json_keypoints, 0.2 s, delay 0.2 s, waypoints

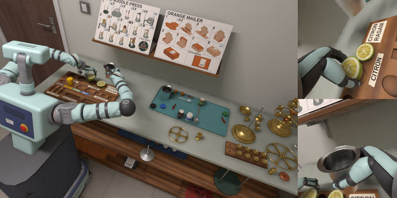R 606 -201 196, 23 84 -49, 97 -26 0, 58, tips 14 0 105, 18 70 105, 3 70 105. L 581 -43 98, 0 0 -100, -87 50 1, 52, tips 13 -6 105, 17 -71 105, 4 -70 105. Base. Camera -376 -799 1056, 68 20 -70, 36 -93 9
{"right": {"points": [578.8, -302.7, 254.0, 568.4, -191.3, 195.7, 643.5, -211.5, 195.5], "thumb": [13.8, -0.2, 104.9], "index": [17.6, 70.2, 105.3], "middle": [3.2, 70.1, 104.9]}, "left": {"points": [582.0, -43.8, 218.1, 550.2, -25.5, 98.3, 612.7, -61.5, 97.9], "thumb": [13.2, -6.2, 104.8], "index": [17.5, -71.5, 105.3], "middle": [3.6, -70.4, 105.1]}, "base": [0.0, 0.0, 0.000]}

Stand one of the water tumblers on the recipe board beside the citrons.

{"right": {"points": [577.9, -302.5, 254.5, 575.7, -192.9, 196.2, 636.6, -209.9, 196.3], "thumb": [16.2, 29.0, 103.8], "index": [16.8, 49.9, 101.4], "middle": [3.6, 60.0, 103.0]}, "left": {"points": [599.0, -39.3, 197.5, 574.4, -24.2, 77.5, 624.0, -53.1, 77.5], "thumb": [12.9, -18.1, 104.5], "index": [17.6, -63.0, 105.1], "middle": [3.4, -65.8, 104.4]}, "base": [-0.1, 0.6, 0.000]}
